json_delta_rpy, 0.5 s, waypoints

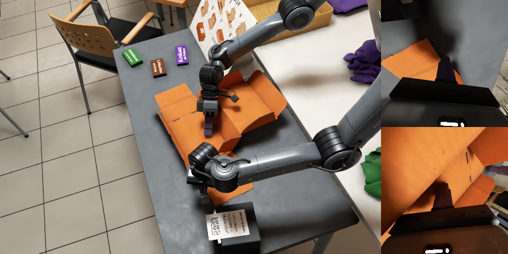R 534 78 17, 4 62 -78, -22 77 60, 0. L 516 312 31, 10 -7 -99, 99 -1 10, 0. Base. Camera 353 832 1052, 19 -59 -79, -98 -16 -11

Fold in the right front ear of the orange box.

{"right": {"position": {"x": -2.0, "y": -0.6, "z": -6.5}, "rotation": {"roll": -0.6, "pitch": 0.1, "yaw": 0.1}, "grip": 0.05}, "left": {"position": {"x": 51.2, "y": -16.5, "z": -5.2}, "rotation": {"roll": 0.2, "pitch": 0.1, "yaw": -0.4}}, "base": {"forward": 0.1, "left": -0.1, "turn_left": 0.0}}
